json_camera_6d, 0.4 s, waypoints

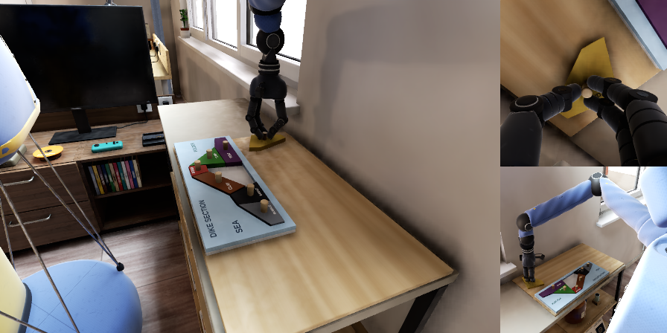R 51 -110 859, -1 87 50, -89 -23 38, 4, tips 0 -14 177, 15 14 179, -15 11 179. Camera 388, 1 -86 -50
{"arm": {"position": [0.051, -0.110, 0.859], "rotation": [-0.448, 0.441, -0.778, -0.894, -0.231, 0.384], "gripper": 0.004, "thumb": [0.000, -0.014, 0.177], "index": [0.015, 0.014, 0.179], "middle": [-0.015, 0.011, 0.179]}}

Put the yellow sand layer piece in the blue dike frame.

{"arm": {"position": [0.051, -0.114, 0.856], "rotation": [-0.448, 0.446, -0.775, -0.894, -0.235, 0.382], "gripper": 0.000, "thumb": [0.000, -0.010, 0.175], "index": [0.015, 0.009, 0.177], "middle": [-0.015, 0.010, 0.178]}}
